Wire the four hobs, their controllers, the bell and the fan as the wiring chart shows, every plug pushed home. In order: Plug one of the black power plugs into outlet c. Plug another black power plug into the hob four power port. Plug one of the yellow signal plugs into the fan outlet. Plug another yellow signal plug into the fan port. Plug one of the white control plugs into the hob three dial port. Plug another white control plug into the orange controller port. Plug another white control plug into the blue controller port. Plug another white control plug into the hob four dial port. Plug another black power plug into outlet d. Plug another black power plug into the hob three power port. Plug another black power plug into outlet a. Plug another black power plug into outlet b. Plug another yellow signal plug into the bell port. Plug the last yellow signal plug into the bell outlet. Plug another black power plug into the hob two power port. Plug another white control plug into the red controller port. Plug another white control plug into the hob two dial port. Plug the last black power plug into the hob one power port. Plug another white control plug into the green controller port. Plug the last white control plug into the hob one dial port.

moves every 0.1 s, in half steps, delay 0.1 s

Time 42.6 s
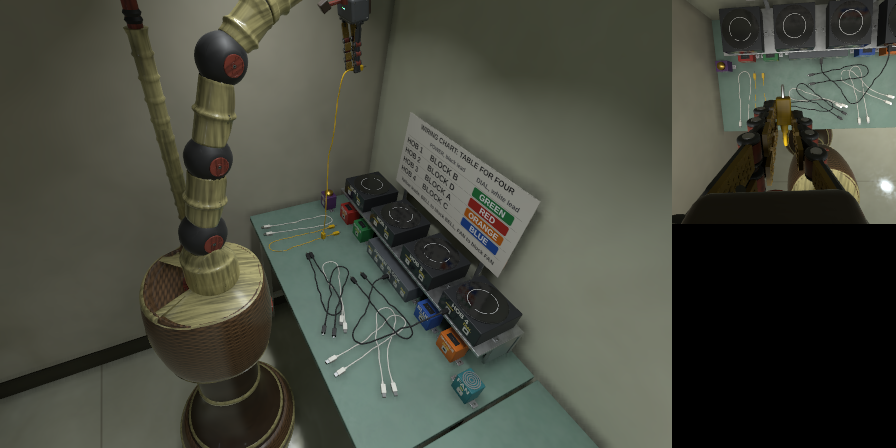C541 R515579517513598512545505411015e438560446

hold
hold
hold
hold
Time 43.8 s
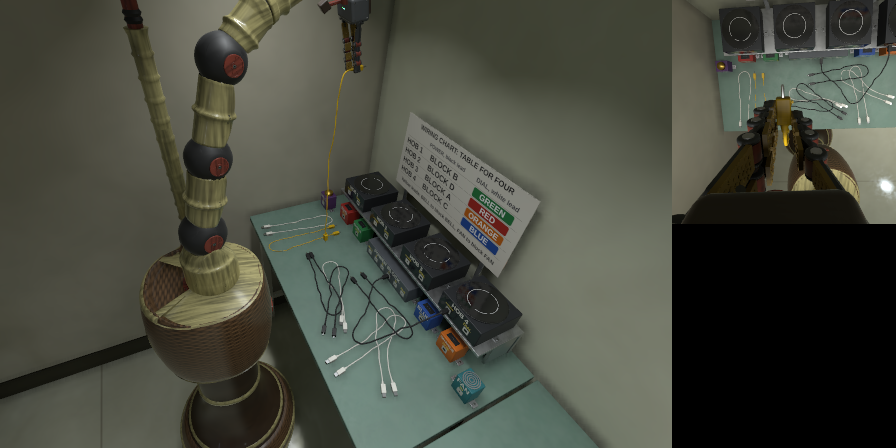C541 R515579517513598512545505411015e438560446

hold
hold
hold
hold
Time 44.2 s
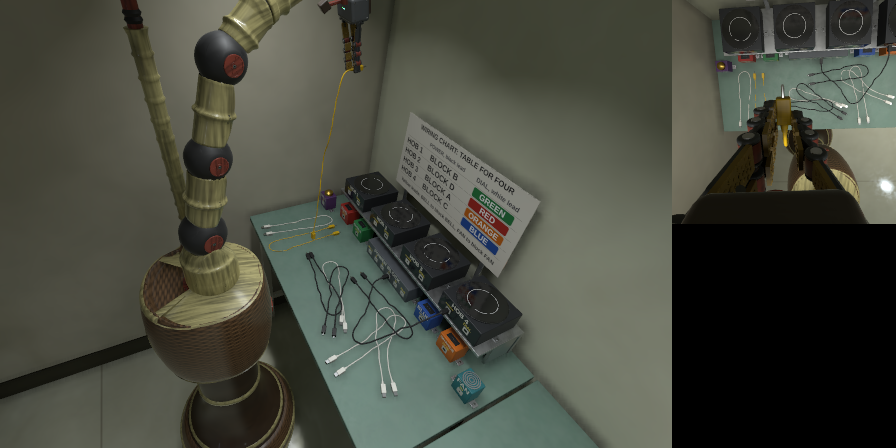C541 R515579517513598512545505411015e438560446

hold
hold
hold
hold
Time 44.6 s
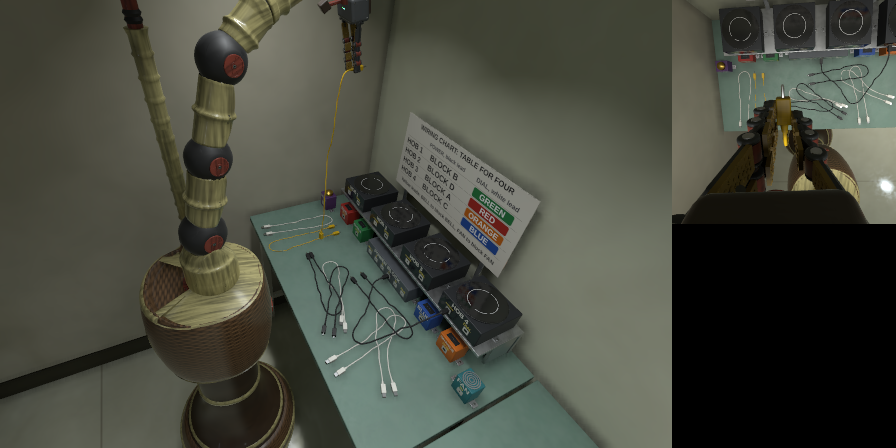C541 R515579517513598512545505411015e438560446

hold
hold
hold
hold
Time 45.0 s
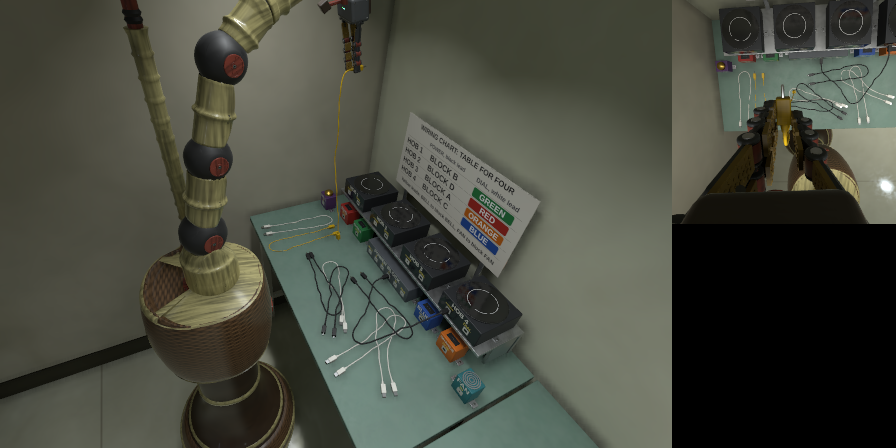C541 R515579517513598512545505411015e438560446

hold
hold
hold
hold
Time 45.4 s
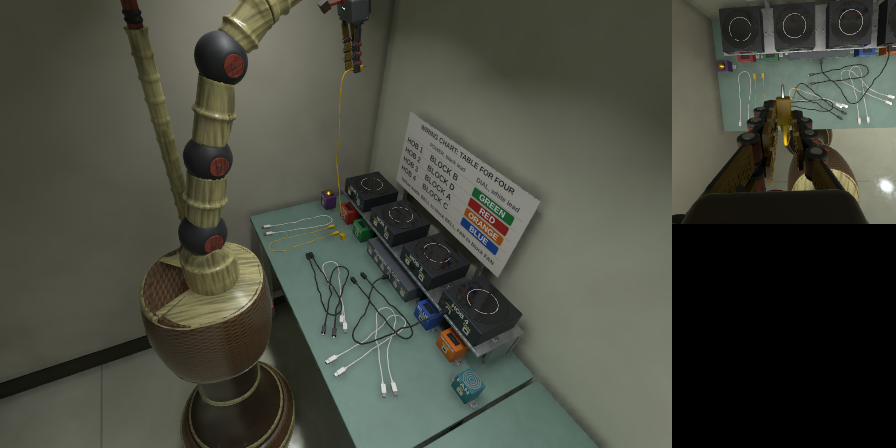C541 R515579517513598512545505411015e438560446

hold
hold
hold
hold
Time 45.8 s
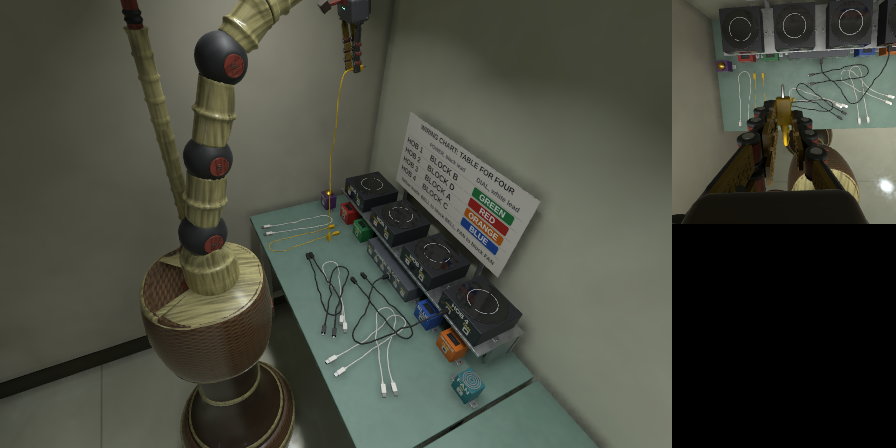C541 R515579517513598512545505411015e438560446

hold
hold
R506498472
R514498449498500500500
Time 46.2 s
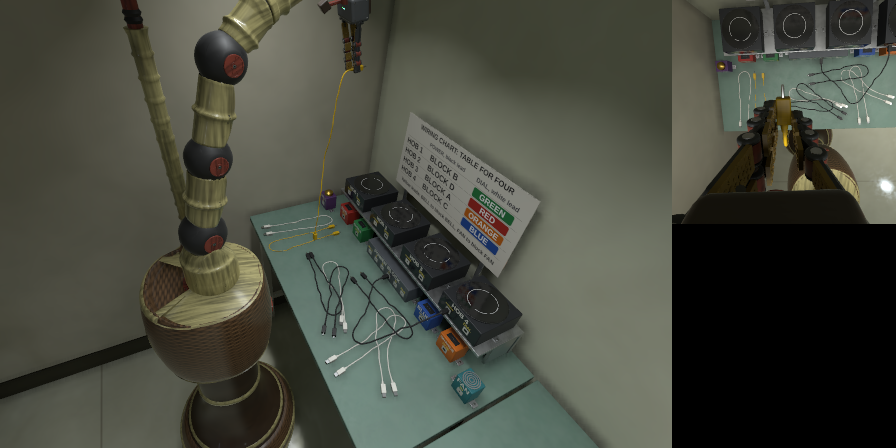C541 R515579517513598512545505411015e438560445

R520496436
R520496436498500500500
R520502440496500500500
R520510442494502500500
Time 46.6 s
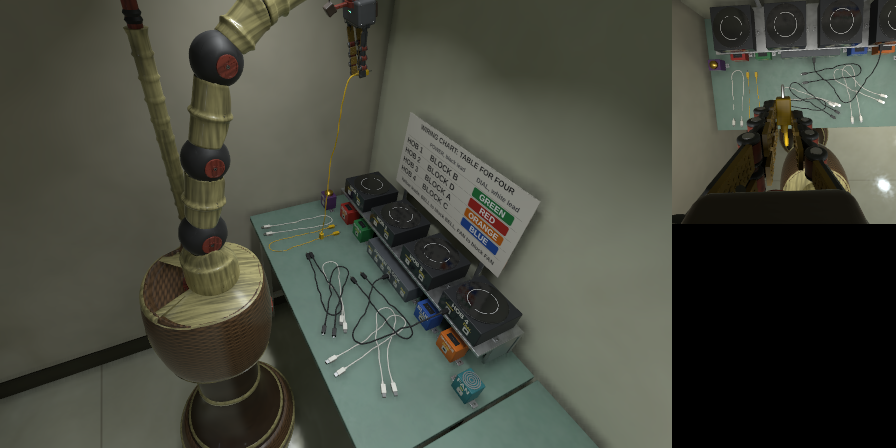C541 R519579506513599511545504411015e436559441

R518512443494502500500
R520512438496500502500
R528510416496500502500
R537510393494500500500
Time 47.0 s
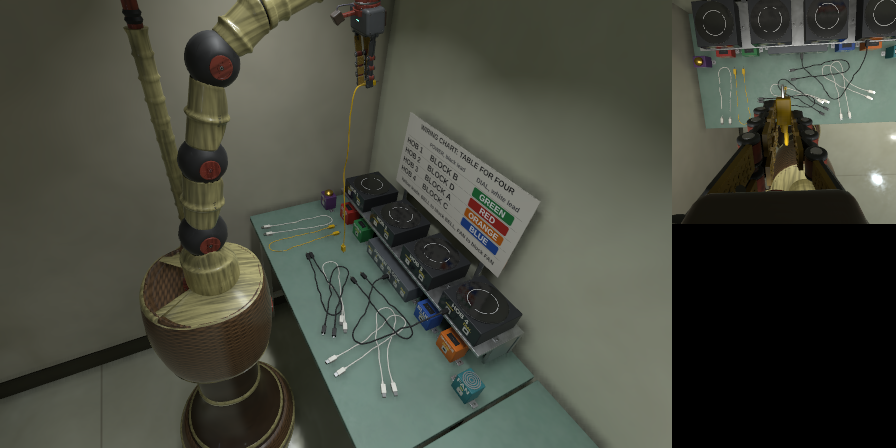C541 R524582493511599508544502410015e436558436

R542510383494500500500
R542512383494502500500
R542514385494502500500
R542512387494500498500
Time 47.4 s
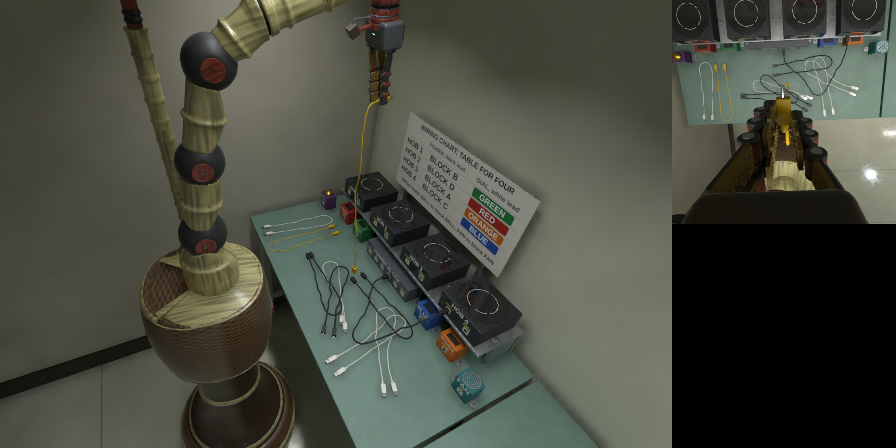C541 R534586469510599506544500410015e436558431

R542510387494500498500
R540512385494500498500
R542512385494500498500
R542512385
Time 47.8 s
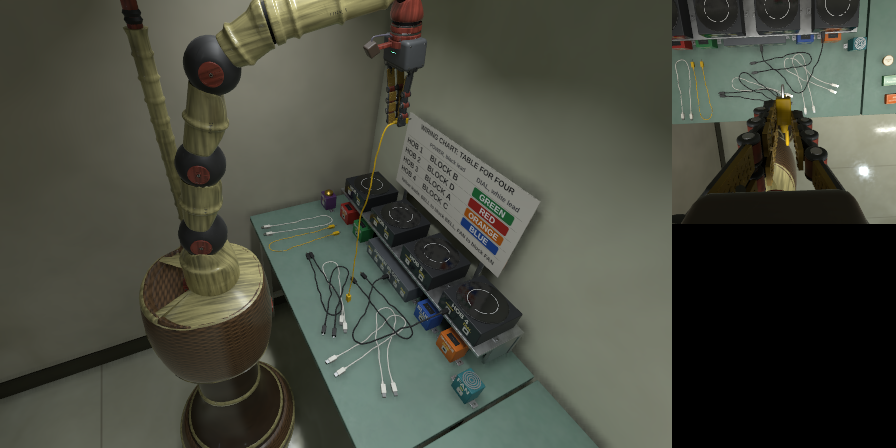C541 R543589445510599503544498410015e440559428

R542512385494502498500
R542514385
R542512385494500498500
R542512387494500496500
